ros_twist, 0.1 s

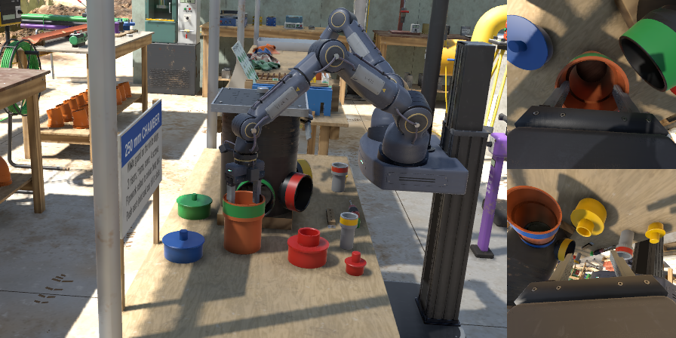R 385 -226 854, -15 70 -70, -77 -53 -37, 70. L 552 418 801, -1 0 -100, -71 -71 0, 83. Base. Camera 440 2048 1420, 5 -95 -30, -100 -7 4

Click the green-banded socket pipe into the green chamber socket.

right_twist: {linear: {x: 0.000, y: 0.000, z: 0.000}, angular: {x: 0.00, y: 0.00, z: 0.00}}
right_gripper: {position: 0.070}
left_twist: {linear: {x: 0.000, y: 0.000, z: 0.000}, angular: {x: 0.00, y: 0.00, z: 0.00}}
left_gripper: {position: 0.093}
cmd_vel: {linear: {x: 0.000, y: 0.000}, angular: {z: 0.00}}
